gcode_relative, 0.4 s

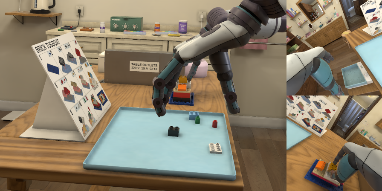R 769 -376 99, 5 0 -100, 99 12 5, 12, tips 22 36 153, 24 81 155, 9 56 79. L 581 542 215, 0 0 -100, -94 -33 0, 119, tips 22 14 152, 30 -130 154, 6 -130 154. Base. Camera 458 1436 438, 24 -94 -23, -97 -26 4

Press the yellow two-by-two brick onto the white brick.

T1 G91 G1 X0.8 Y0.1 Z-10.2 A-0.2 B1.2 C0.0 S0.0
